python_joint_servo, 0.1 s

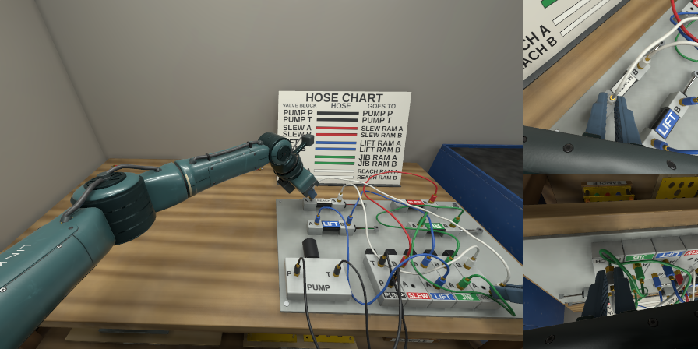R joints 98 119 -108 133 76 -48 4, 331 -431 948, 58 11 -80, -19 98 -1, 10. L joints 81 -1 -85 53 85 -53 -9, 609 -134 951, 29 -52 -80, -87 -49 0, 11. Torso joints 400. Base. Head 0 34. Camera 117 0 1346, 83 0 -56, 0 -100 0
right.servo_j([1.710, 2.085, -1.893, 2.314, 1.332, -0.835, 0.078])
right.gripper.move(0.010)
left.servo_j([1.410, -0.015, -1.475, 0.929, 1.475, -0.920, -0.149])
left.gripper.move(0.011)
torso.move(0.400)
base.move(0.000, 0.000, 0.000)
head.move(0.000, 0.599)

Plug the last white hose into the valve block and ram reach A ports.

right.servo_j([1.712, 2.062, -1.889, 2.299, 1.335, -0.838, 0.088])
right.gripper.move(0.000)
left.servo_j([1.409, -0.018, -1.475, 0.922, 1.477, -0.922, -0.153])
left.gripper.move(0.000)
